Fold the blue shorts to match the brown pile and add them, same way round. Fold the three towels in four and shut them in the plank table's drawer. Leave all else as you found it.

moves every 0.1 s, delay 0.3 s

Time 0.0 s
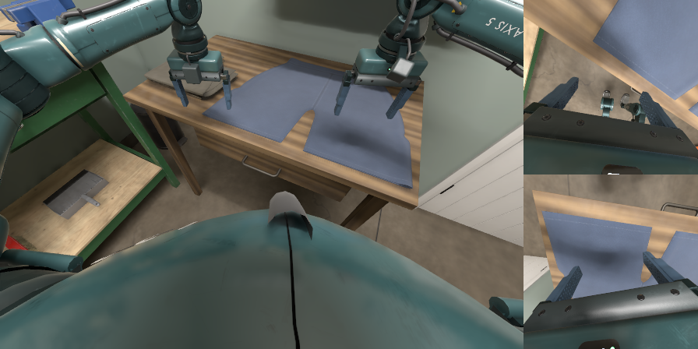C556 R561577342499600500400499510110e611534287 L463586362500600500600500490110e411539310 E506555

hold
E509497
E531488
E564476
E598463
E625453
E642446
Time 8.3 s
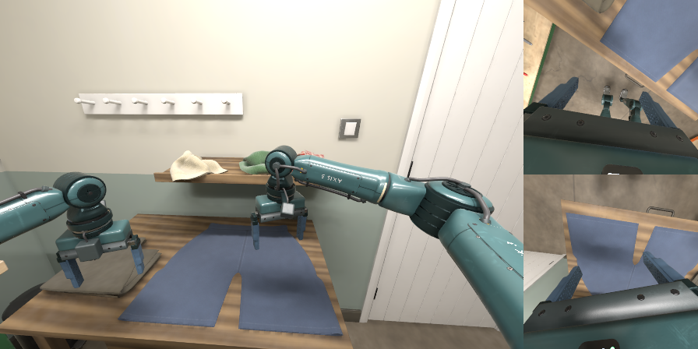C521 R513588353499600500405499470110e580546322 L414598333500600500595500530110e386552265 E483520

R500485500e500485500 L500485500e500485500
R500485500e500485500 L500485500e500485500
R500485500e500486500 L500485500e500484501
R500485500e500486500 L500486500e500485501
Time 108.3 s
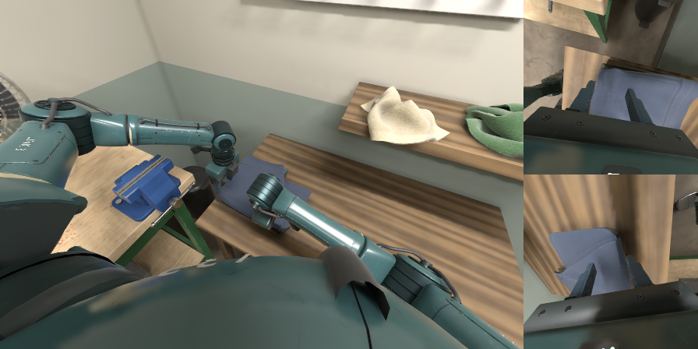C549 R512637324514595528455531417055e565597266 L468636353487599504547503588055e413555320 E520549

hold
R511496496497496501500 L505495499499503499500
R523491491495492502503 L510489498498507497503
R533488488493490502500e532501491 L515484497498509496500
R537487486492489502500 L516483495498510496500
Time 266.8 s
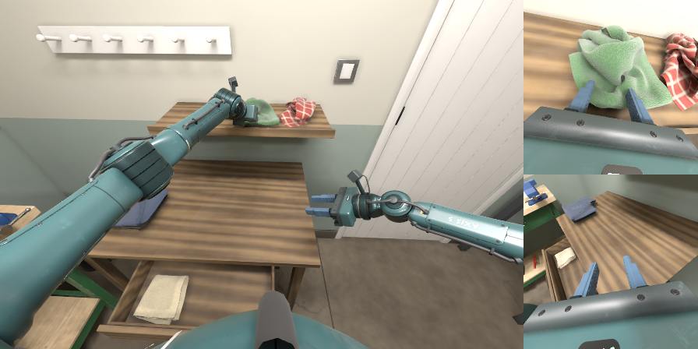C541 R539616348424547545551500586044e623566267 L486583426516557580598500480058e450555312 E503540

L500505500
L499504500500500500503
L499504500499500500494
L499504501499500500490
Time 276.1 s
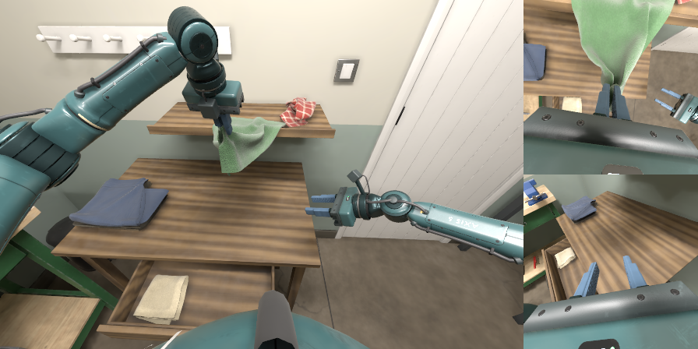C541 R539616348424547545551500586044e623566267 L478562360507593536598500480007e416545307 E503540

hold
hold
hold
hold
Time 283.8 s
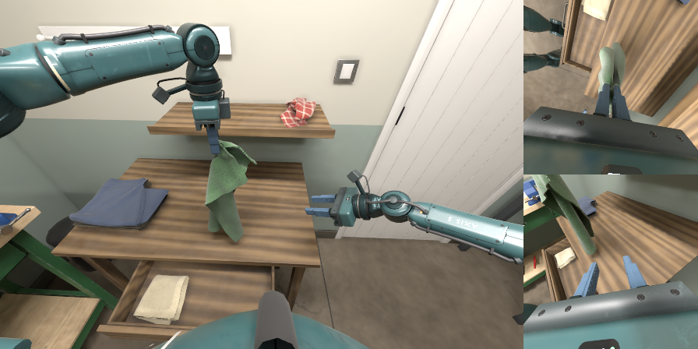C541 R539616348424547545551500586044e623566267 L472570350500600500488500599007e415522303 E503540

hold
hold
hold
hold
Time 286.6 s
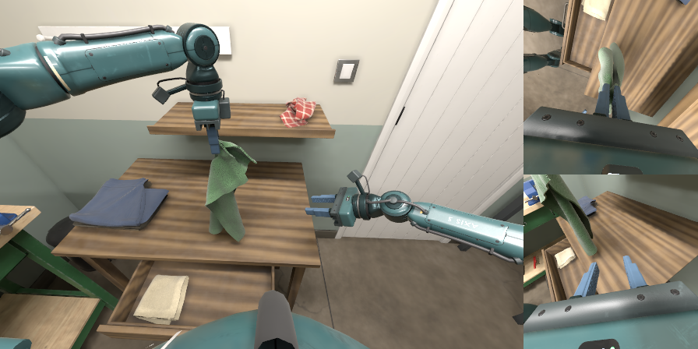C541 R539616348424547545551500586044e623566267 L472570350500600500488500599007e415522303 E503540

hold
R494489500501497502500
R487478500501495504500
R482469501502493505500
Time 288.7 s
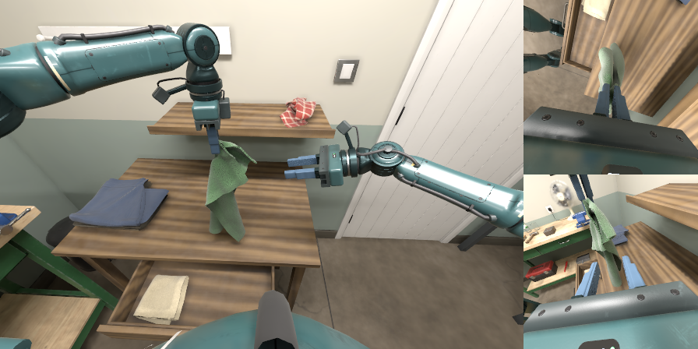C541 R518582348407530523525500597040e616565278 L472570350500600500488500599007e415522303 E503540

R474513500501492506500e477519513
R473512500501492506497e475518513
R473512501501494504500e476514512
R474510501501497502500
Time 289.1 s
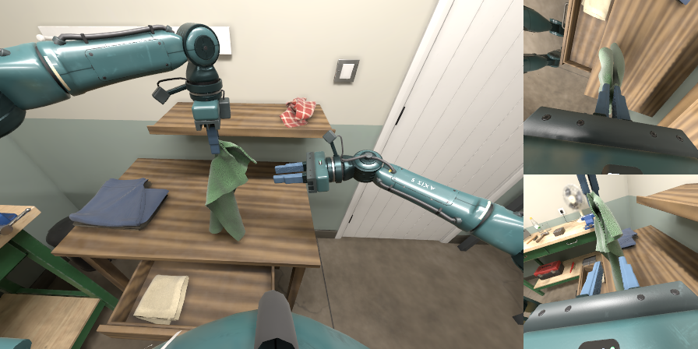C541 R508587348403522514514500599030e608573282 L472570350500600500488500599007e415522303 E503540

R476508501500499501500
R480506501
R488503501
hold
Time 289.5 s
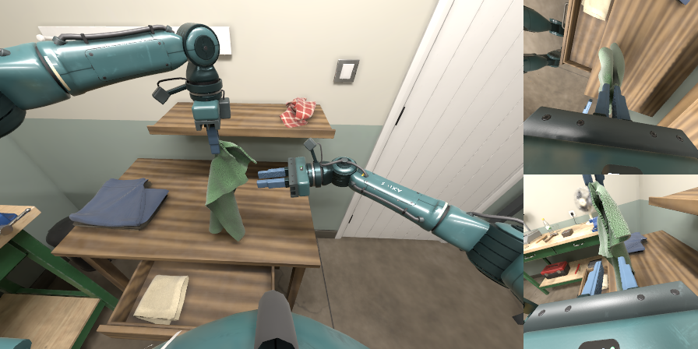C541 R497592349402518508508500600027e599578287 L472570350500600500488500599007e415522303 E503540

hold
hold
hold
hold
hold
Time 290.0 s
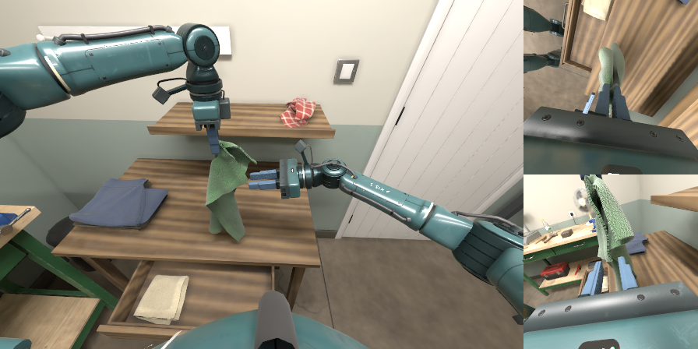C541 R494592349402518508508500600027e597579288 L472570350500600500488500599007e415522303 E503540

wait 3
R495501500
R489502500500500500497
R485503500
R484503501
R484503501
R487503500
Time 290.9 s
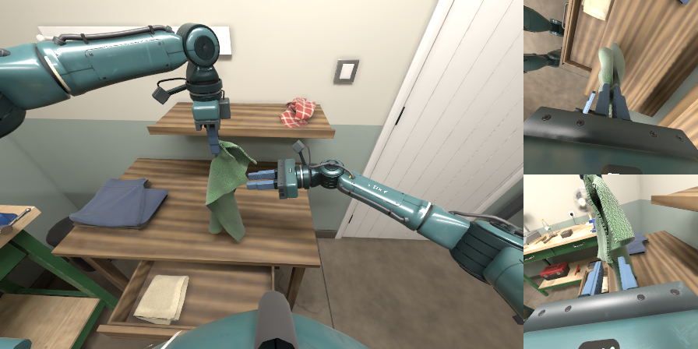C541 R491593349402518508508500600024e594579289 L472570350500600500488500599007e415522303 E503540

R492502500
hold
hold
R501500500500501500476
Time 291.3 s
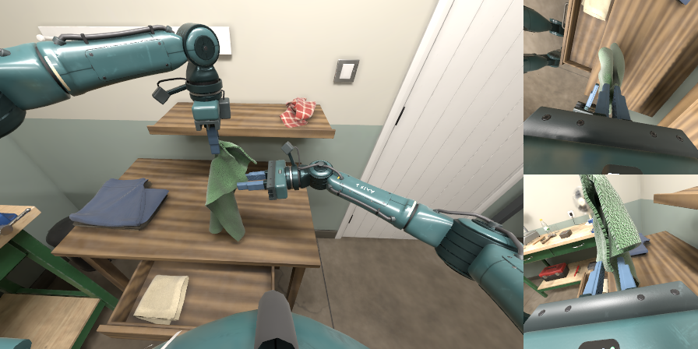C541 R486594349402518508508500600024e590580291 L472570350500600500488500599007e415522303 E503540

hold
R500500499
hold
hold
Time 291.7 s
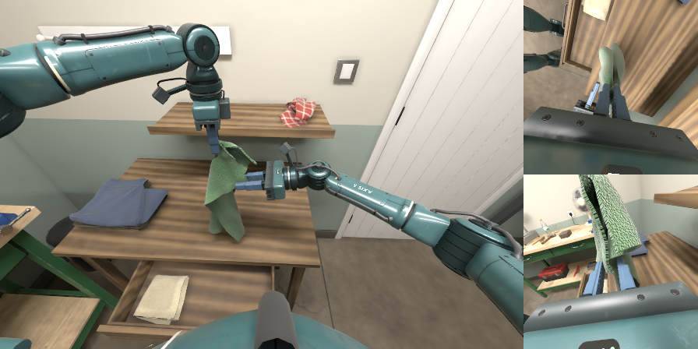C541 R485594349402518509509500600010e591580290 L472570350500600500488500599007e415522303 E503540

hold
hold
hold
hold
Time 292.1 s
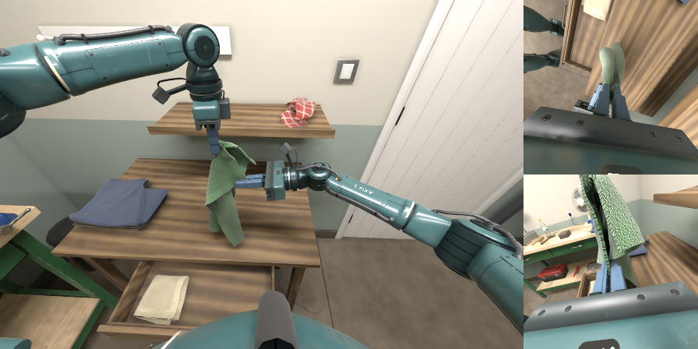C541 R485594349402518509509500600004e591580290 L472570350500600500488500599007e415522303 E503540

hold
hold
hold
hold
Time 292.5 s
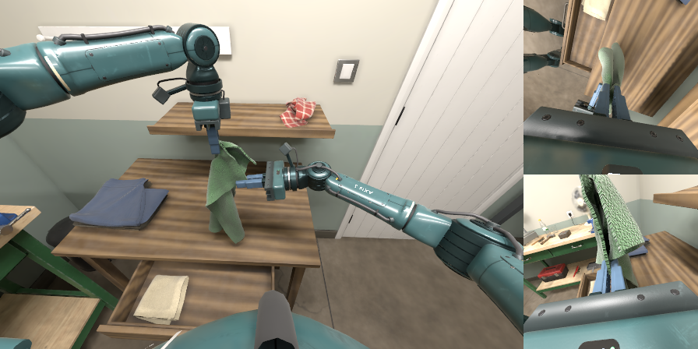C541 R485594349402518509509500600004e591580290 L472570350500600500488500599007e415522303 E503540

hold
hold
hold
hold
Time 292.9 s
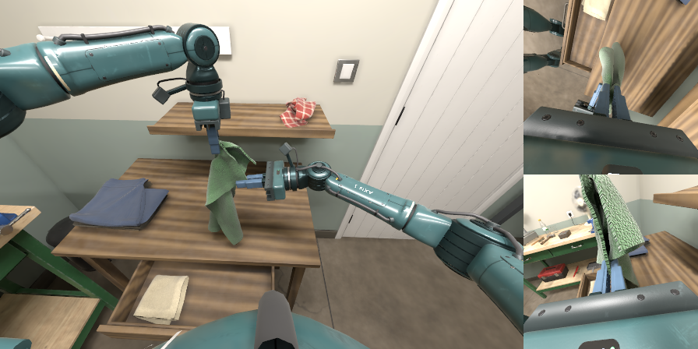C541 R485594349402518509509500600004e591580290 L472570350500600500488500599007e415522303 E503540

hold
hold
hold
hold
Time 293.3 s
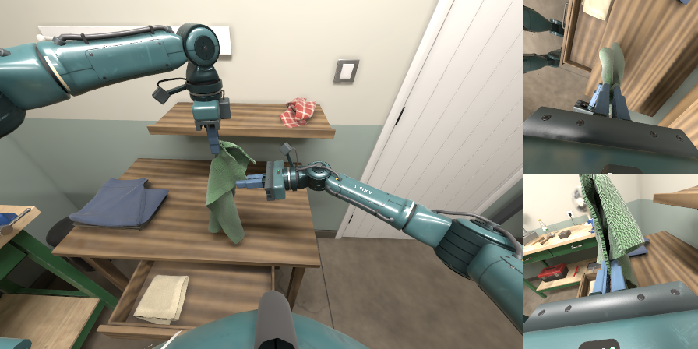C541 R485594349402518509509500600004e591580290 L472570350500600500488500599007e415522303 E503540

hold
hold
hold
hold
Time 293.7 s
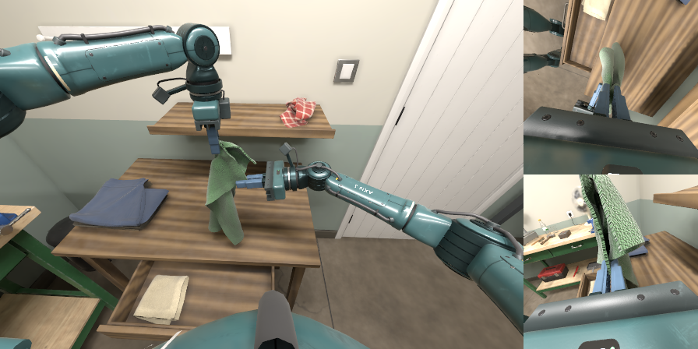C541 R485594349402518509509500600004e591580290 L472570350500600500488500599007e415522303 E503540

hold
hold
hold
R506493500500499498500 L499498501500500499500
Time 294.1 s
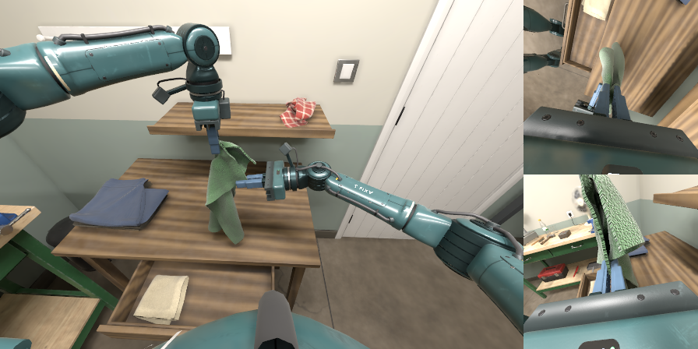C541 R485594349402518509509500600004e591580290 L472570350500600500488500599007e415522303 E503540

R511485500500499495500 L499497501500501498500
R515479500500500492500 L499497500500501497500
R516476499499500491500 L500497499500501497500
R515473500499499490500 L499496500500501497500
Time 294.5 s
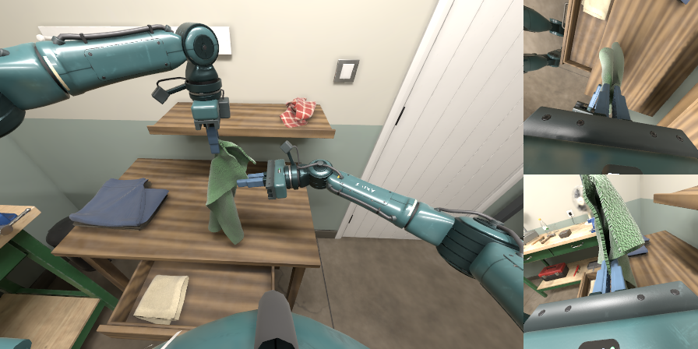C541 R487591349403521508508500600004e593577291 L472570350501600500488500599007e414522303 E503540

R512471500499499490500 L499496500500501497500
R509469500499500489500e507457507 L499496500500501497500
R507468500499500488500 L499496500501502497500
R506467500499500488500 L499495500501502497500e495498497
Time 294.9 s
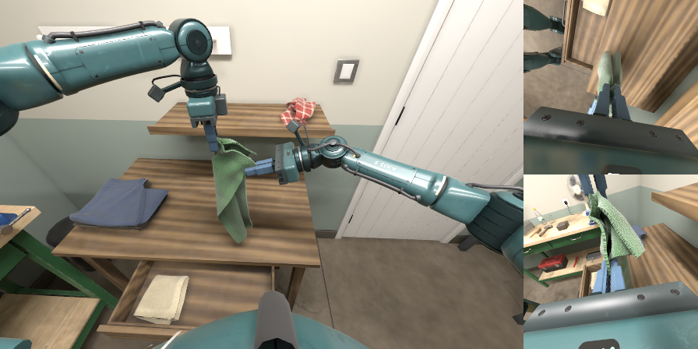C541 R493580349406534507508500600004e599562293 L472568350505600500491500600007e412523302 E503540

R505467501499500488500 L499495500500502496500e495497497
R505468501499500489500 L499496500500501497500
R504470501499500490500 L498497501500501497500
R504473501499500492500 L499498501500501498500
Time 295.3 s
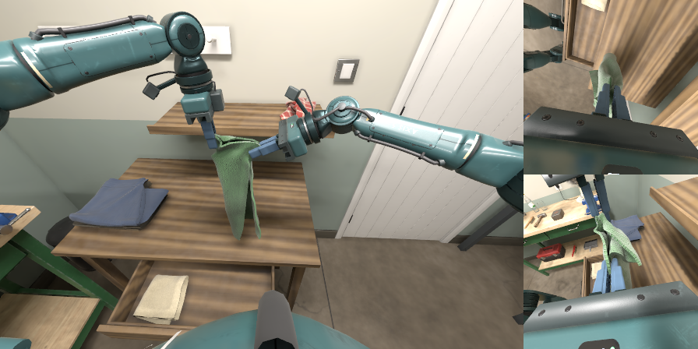C541 R496566349413550507508500600004e599544296 L471566350510599501494500600007e410523301 E503540

R503477501500500493500 L498499500500501499500
R503485501500500496500
R502493501 L497501500500500500500
hold
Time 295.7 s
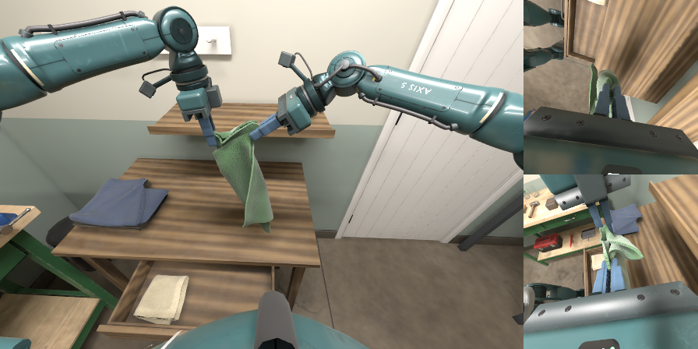C541 R497555349421561506508500600004e596533297 L472564350514599501496500600007e409523301 E503540

hold
hold
hold
hold
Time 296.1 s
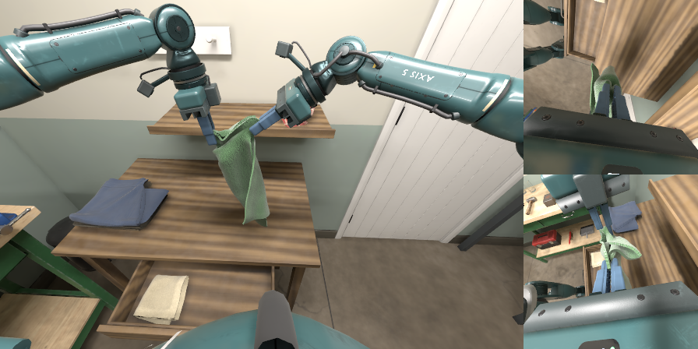C541 R497554349422562506508500600004e595531297 L472564350516599501496500600007e408523300 E503540

hold
hold
hold
hold
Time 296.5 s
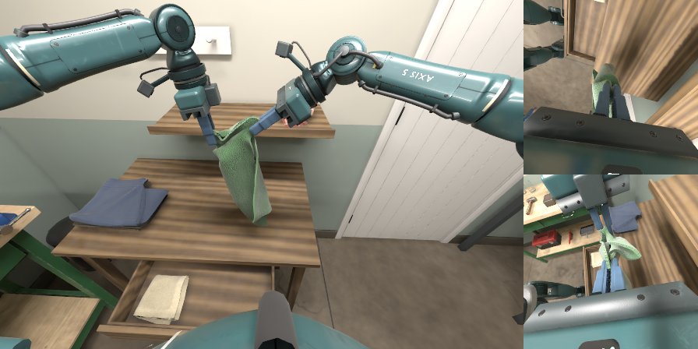C541 R497554349422562506508500600004e595531297 L472564350516599501496500600007e408523300 E503540

hold
hold
hold
hold
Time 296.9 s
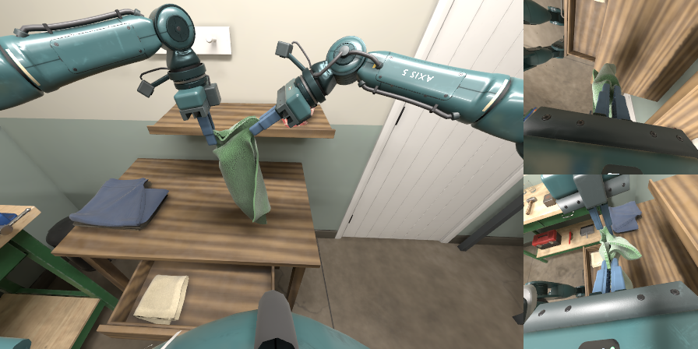C541 R497554349422562506508500600004e595531297 L472564350516599501496500600007e408523300 E503540

hold
hold
L500500500500500500500
hold
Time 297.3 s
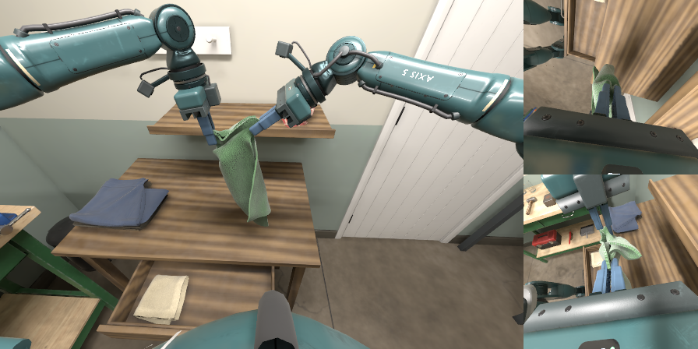C541 R497554349422562506508500600004e595531297 L472564350516599501496500600007e408523300 E503540

hold
hold
L498502500500500501523
hold
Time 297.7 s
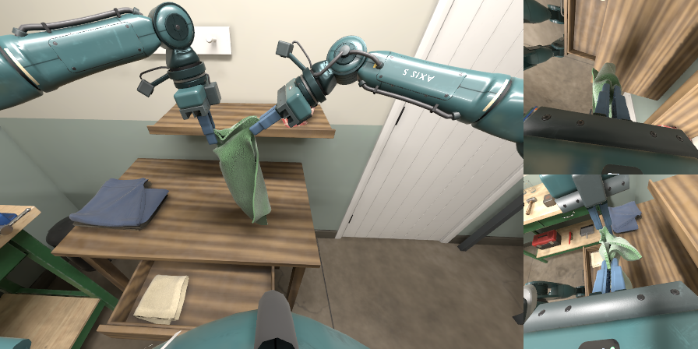C541 R497554349422562506508500600004e595531297 L472563350517599501496500600007e408523300 E503540

hold
hold
L500500500500500501511
R500500500 L494497500500501502500
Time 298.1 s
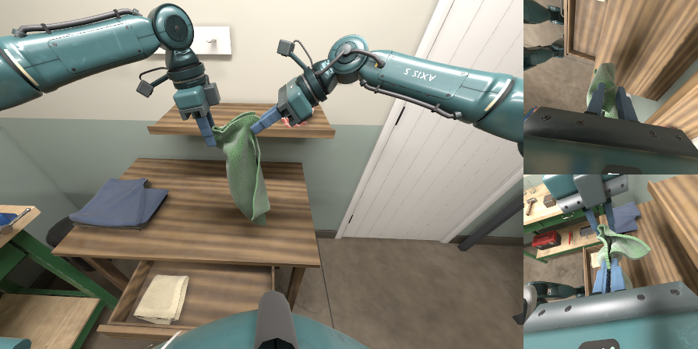C541 R497553349422562507508500600004e596531297 L471564350516599501496500600030e408523300 E503540

R501499500500500499500 L486492501500502502503
R502498500500500498500 L480491501499505501500
R502497500 L479493501499509500500
R502498500499500498500 L479496501500511499500
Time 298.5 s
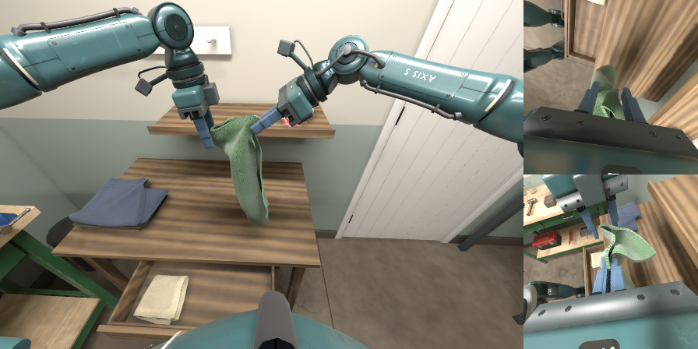C541 R498553349422562507508500600004e595531296 L469563350514599501497500600042e407522300 E503540

R503498500499500498500 L480497501500512499503
R502498500500500498500 L480497501499512500500
R502498500500500498500 L482498500499513500500
R501498500500500497500 L486499500500514500500
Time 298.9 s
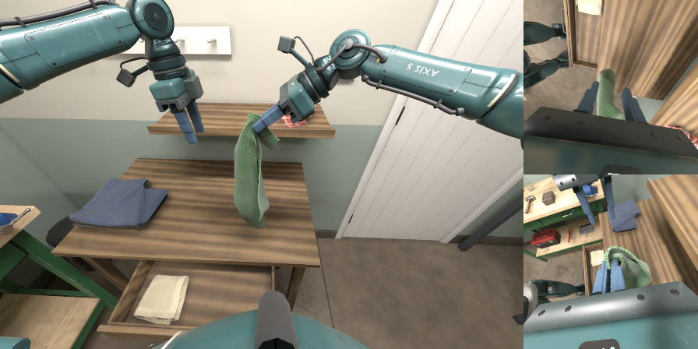C541 R499552349424564506508500600004e595530296 L460560351515599498512500599045e403523297 E503540

R501498500500499497500 L489499500500514500500
R501499500500499497500 L492501500501514500500
R501499501500500497500 L494503500501515500500e498499498
R500499500500500497500 L495504499501516501500
